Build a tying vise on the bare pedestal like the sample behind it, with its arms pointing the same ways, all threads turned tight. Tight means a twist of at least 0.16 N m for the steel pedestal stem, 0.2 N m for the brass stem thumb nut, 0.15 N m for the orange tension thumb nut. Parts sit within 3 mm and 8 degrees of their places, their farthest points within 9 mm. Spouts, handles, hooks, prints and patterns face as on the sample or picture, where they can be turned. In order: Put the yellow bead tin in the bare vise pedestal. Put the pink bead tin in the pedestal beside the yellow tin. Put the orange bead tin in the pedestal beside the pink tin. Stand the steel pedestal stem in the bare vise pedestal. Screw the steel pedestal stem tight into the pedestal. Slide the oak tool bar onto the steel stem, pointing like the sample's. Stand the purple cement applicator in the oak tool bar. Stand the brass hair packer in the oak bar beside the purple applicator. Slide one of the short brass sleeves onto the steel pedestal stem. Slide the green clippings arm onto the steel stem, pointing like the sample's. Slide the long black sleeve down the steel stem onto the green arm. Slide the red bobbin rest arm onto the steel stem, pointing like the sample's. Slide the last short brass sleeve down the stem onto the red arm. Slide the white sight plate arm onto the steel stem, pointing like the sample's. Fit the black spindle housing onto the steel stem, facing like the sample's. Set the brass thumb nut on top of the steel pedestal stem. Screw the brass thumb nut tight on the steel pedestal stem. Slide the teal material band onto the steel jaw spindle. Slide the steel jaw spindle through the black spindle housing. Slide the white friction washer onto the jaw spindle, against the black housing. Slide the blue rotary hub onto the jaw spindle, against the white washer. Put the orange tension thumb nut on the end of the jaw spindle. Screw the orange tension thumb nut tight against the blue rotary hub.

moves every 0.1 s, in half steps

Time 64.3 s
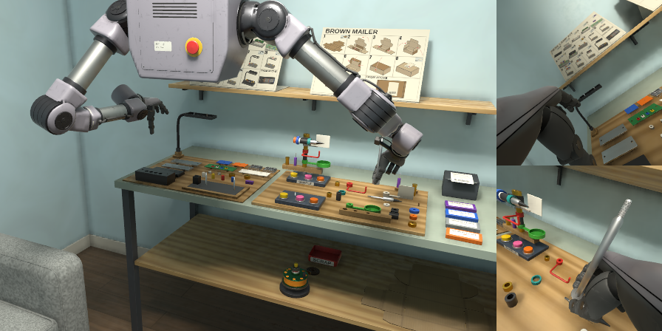C517 R611616616468594509527500596017t515531624i522564625m505564625r488543556l472540551e577540527 L407578660515586548474550417096t515512623i526395624m505394625r484394622l460398603e361550543

B441525556
B441525556
B444524553
B452520547
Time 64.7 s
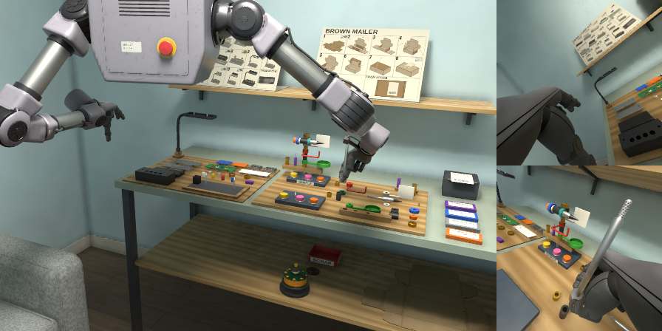C517 R583616618467594504511500599017t515531624i522564625m505564625r488543556l472540551e563540526 L374578630507586550488550414096t515512623i526395624m505394625r484394622l460398603e348550507

B461517539
B472512528
R502498502502500500500 B486507514
hold
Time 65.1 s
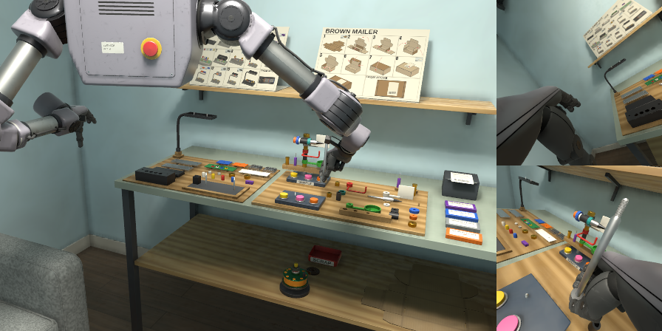C517 R568616619467594501502500600017t515531624i522564625m505564625r488543556l472540551e557540525 L359578612502586550495550414096t515512623i526395624m505394625r484394622l460398603e344550487

hold
hold
hold
hold
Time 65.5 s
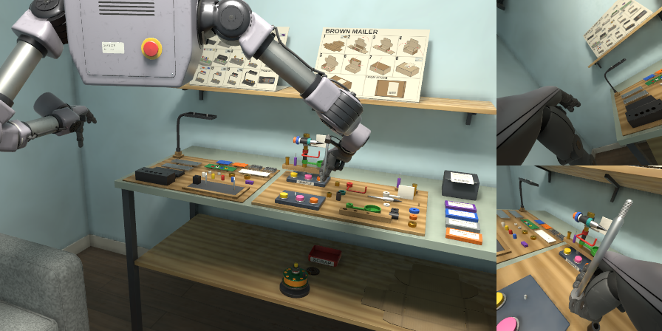C517 R568616619467594502502499600017t515531624i522564625m505564625r488543556l472540551e557539525 L359578613502586550495550414096t515512623i526395624m505394625r484394622l460398603e344550488

hold
R488500500500476500500
R474502498500452500500
R462504501500436500500
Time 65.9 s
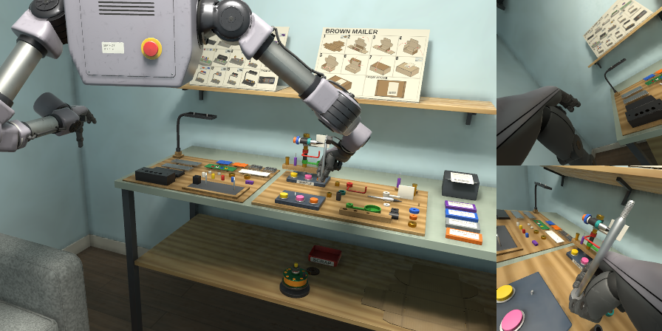C517 R566616619467594496486499599017t515531624i522564625m505564625r488543556l472540551e556541529 L359578613502586550495550414096t515512623i526395624m505394625r484394622l460398603e344550488

R456508498500430500500
R450512497500426500500
R448512497500426500500
R446514496500424500500
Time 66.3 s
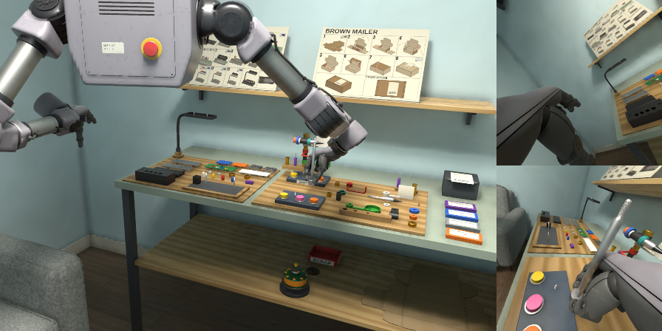C517 R556619618474595481439499579017t515531624i522564625m505564625r488543556l472540551e549548543 L359578613502586550495550414096t515512623i526395624m505394625r484394622l460398603e344550488

R448514497500426500500
R450516497500426500500
R454516497498432500500
R464516497498440500500
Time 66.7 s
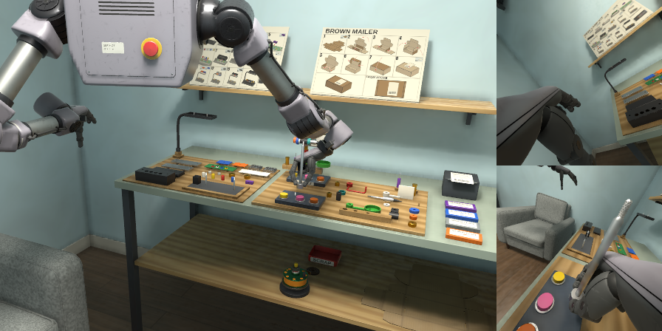C517 R546622616486595471408498538017t515531624i522564625m505564625r488543556l472540551e538552559 L359578613502586550495550414096t515512623i526395624m505394625r484394622l460398603e344550488

R476514497498452498500
R488508498498472498500
hold
R502498500500498500500
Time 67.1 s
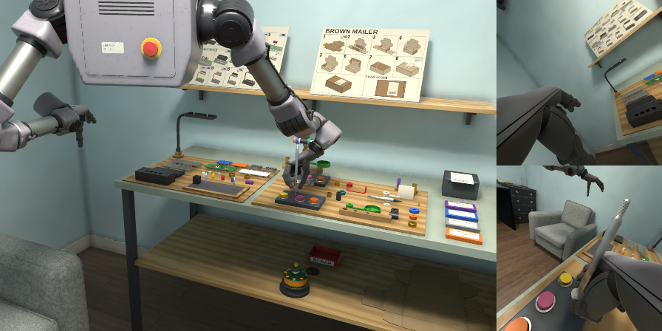C517 R543624616493595469401499517017t515531624i522564625m505564625r488543556l472540551e532553566 L359578613502586550495550414096t515512623i526395624m505394625r484394622l460398603e344550488

hold
hold
R500500500
hold
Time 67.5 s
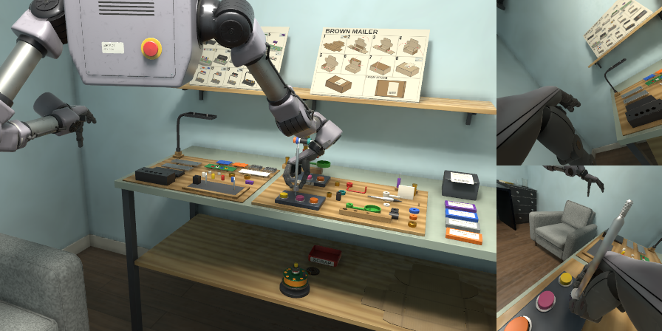C517 R543624616493595469401498516017t515531624i522564625m505564625r488543556l472540551e532553566 L359578613502586550495550414096t515512623i526395624m505394625r484394622l460398603e344550488

hold
hold
hold
R502500500
hold
